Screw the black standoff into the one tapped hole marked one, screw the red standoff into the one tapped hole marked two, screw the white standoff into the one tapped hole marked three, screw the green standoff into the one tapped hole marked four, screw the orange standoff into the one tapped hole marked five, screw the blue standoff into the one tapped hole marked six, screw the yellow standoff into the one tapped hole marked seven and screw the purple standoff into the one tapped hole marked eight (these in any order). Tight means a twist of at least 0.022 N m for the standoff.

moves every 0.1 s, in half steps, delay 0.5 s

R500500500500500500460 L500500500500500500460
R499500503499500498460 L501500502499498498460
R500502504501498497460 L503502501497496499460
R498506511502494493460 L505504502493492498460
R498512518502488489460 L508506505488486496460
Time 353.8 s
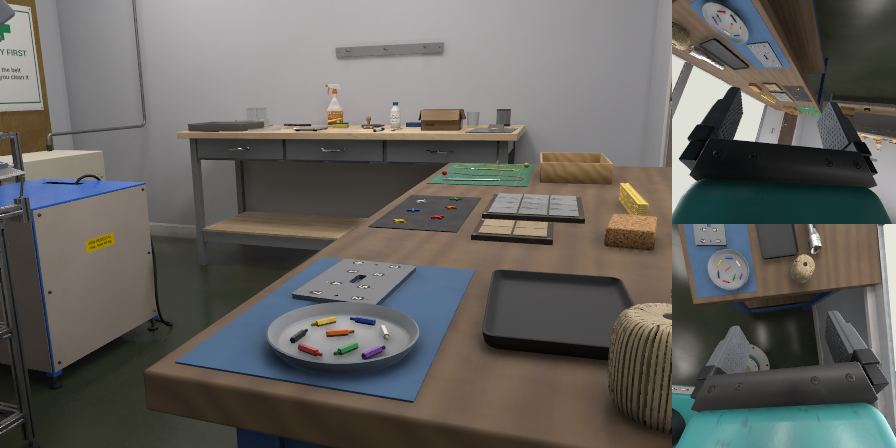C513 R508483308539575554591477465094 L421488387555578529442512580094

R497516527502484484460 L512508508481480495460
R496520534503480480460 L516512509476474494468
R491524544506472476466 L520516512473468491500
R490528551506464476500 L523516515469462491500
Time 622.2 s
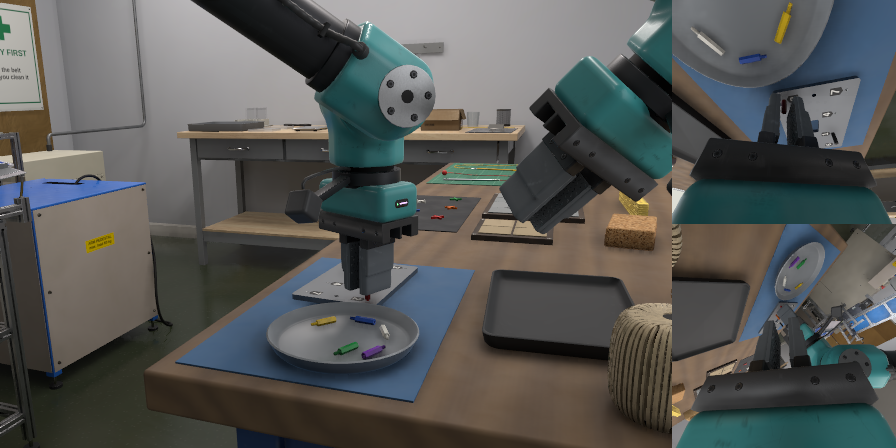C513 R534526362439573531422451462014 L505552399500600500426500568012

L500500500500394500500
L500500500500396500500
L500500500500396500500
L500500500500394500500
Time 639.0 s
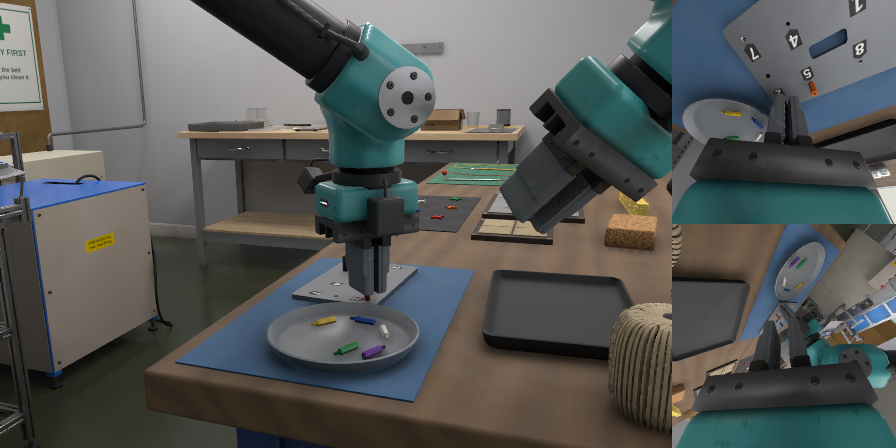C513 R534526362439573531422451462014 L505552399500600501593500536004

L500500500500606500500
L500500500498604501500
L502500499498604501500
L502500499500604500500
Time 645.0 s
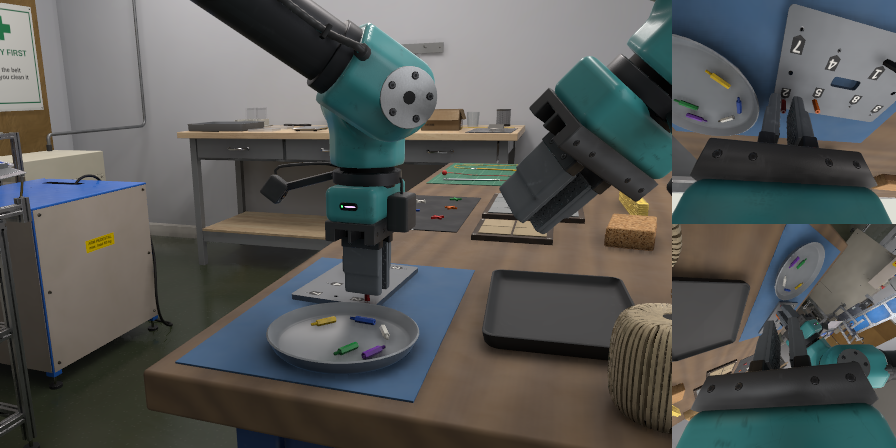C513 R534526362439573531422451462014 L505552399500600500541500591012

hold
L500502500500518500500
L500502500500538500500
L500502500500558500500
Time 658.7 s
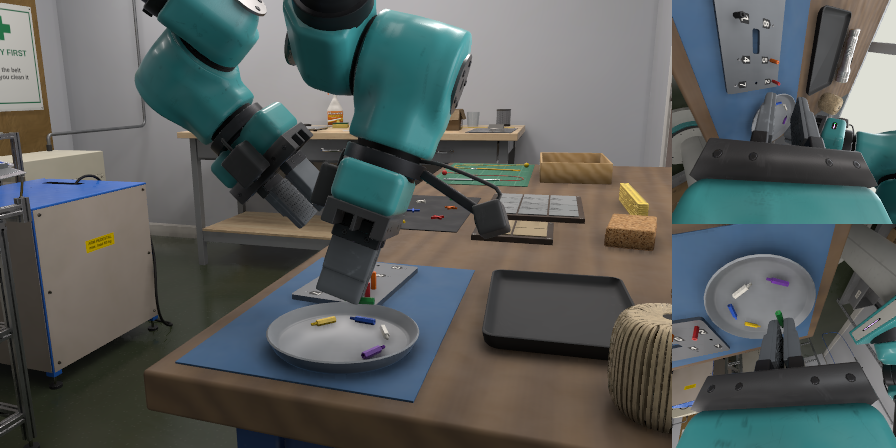C513 R499545370465593491469479407005 L492532405568573493566434463022

R508498521471586513500
R507500519469582514500
R507500519467582515500
R507498519466582517500
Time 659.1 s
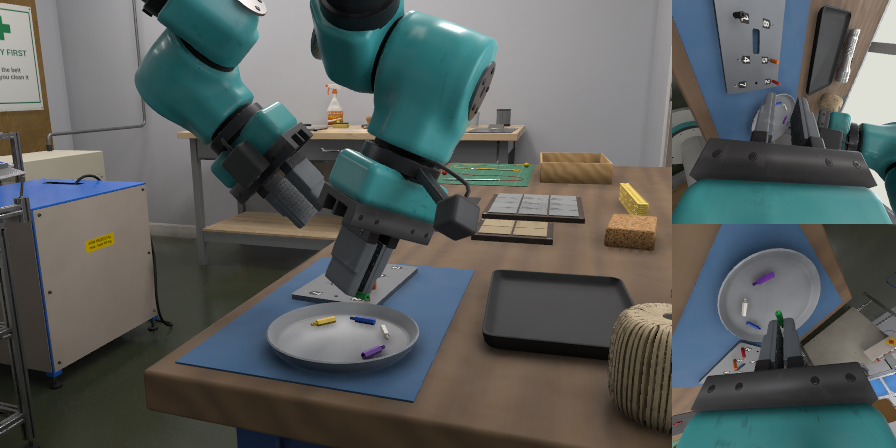C513 R500545374459591499421464451005 L492532405568573493566434463022

R507498519465582520500
R507498519466580522500
R510498520464578523500
R509498518463578525500
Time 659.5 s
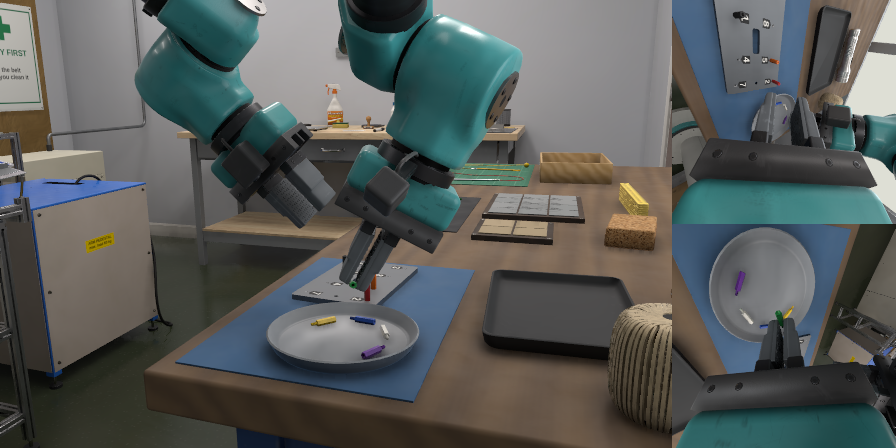C513 R502545379453588507414453517005 L492532405568573493566434463022

R507498519461578526500 L502500499
R508498521460576528500 L509500495
R508498521460574530500 L515500490
R507498519460570530500 L522500485
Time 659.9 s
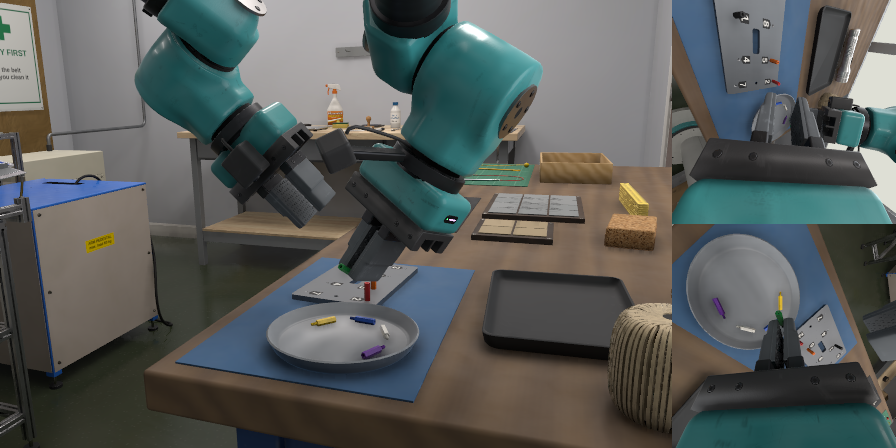C513 R503544383448584515450456574005 L492532405568573493566434463022

R506498517464562529500 L523500482
R505500513471548524500 L521500483
R504498509479536517500 L520500486
R502498506485522510500 L515500490
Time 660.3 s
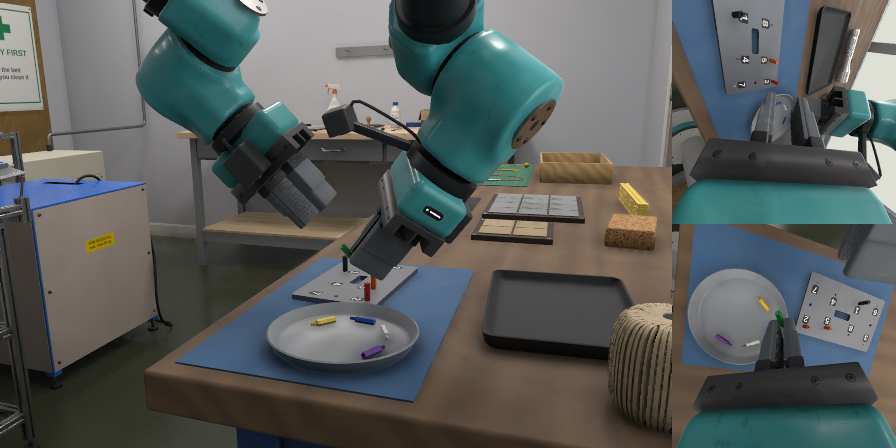C513 R505544387444580522501474597005 L493532405568573493566434463022

R503498501493510505500 L509500495
R500500500
R500500500500502500500
hold
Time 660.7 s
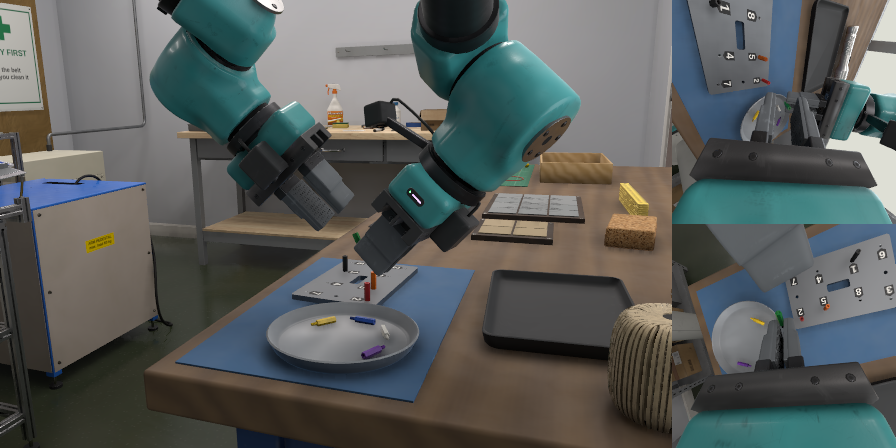C513 R506544390440574529550507586005 L497532402568573493566434463022

hold
hold
hold
hold
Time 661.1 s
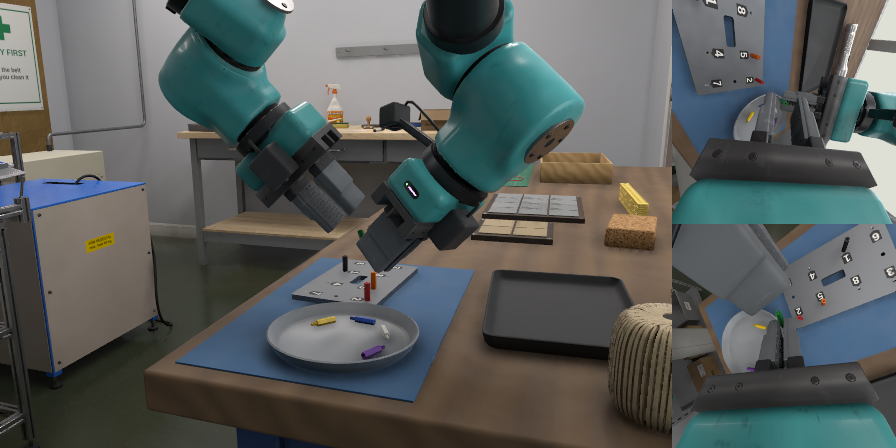C513 R507543391439573531561519577005 L500532400568573493566434463022

L502502499500500500496
L504504500
L507506502500502500500
L509508501
L510512498
L512512498
L512512498
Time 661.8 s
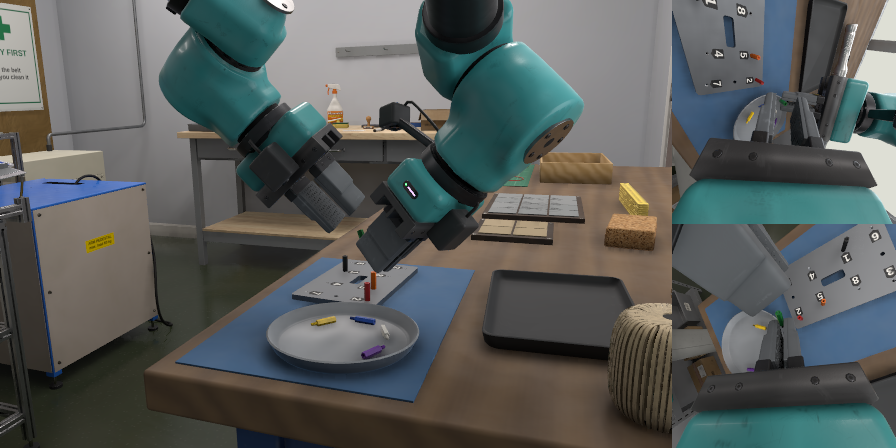C513 R507543391439573531562519577005 L500532400568573493566434463018

L510510498
L508508499
L506506500
hold
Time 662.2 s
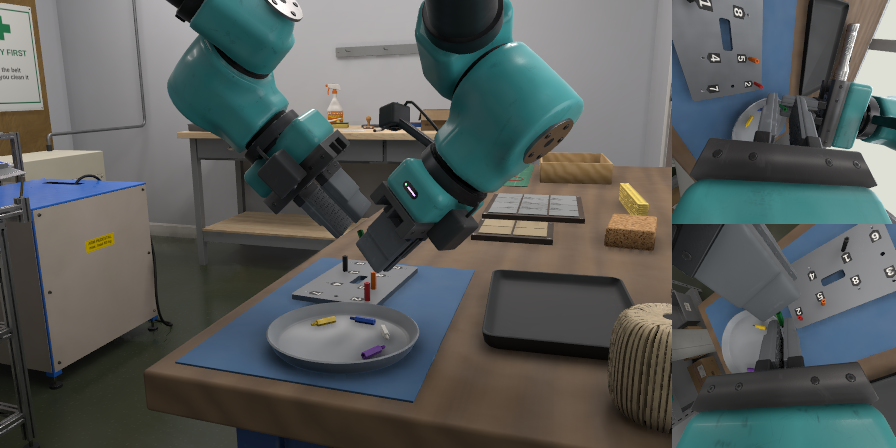C513 R507543391439573531562518577005 L502534400568573492565434463018

hold
L500500500502500499482
hold
hold
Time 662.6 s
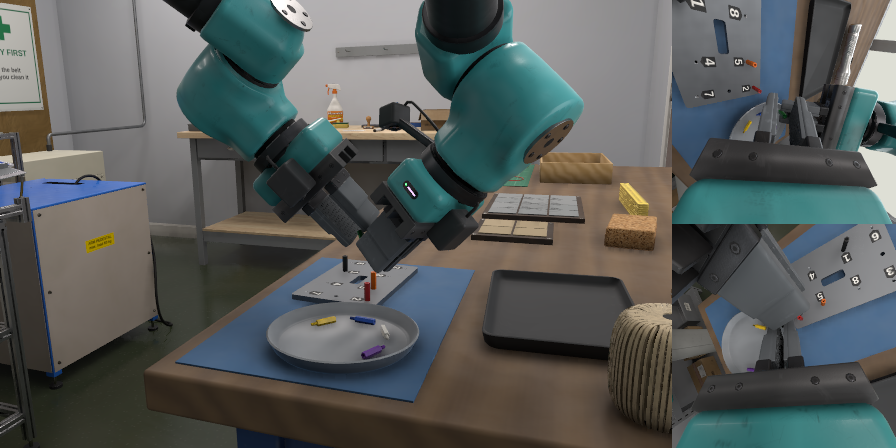C513 R507543391439573531562518577005 L504536400568573492565434463018

hold
hold
hold
R500500500501500502510
